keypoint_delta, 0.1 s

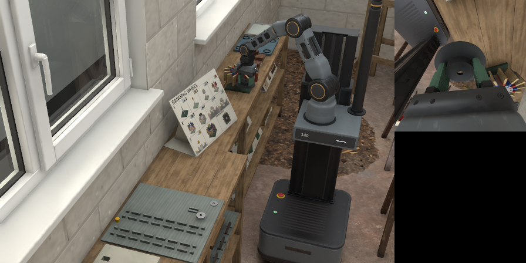R 261 1261 2533, -1 100 0, -85 -1 53, 50. Base. Camera 1437, 0 53 85, 100 0 0

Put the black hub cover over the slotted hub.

R500500499491499505508499495 B472500500
